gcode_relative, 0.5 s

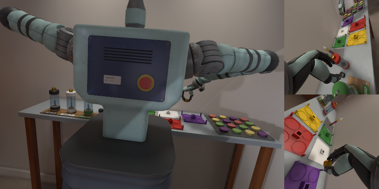R 484 -289 989, 27 -13 -95, 43 90 0, 15, tips 13 24 104, 20 53 105, 5 52 105. L 369 261 1047, -1 0 -100, -77 64 0, 33, tips 13 -17 104, 20 -62 105, 6 -62 105. Base. Camera -523 -87 1244, 97 8 -24, 11 -99 8

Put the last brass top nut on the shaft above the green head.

T1 G91 G1 X-89.1 Y28.7 Z47.4 A0.1 B0.1 C-11.5 S0.4
T2 G91 G1 X0.0 Y0.0 Z0.0 A0.0 B0.0 C0.0 S32.3
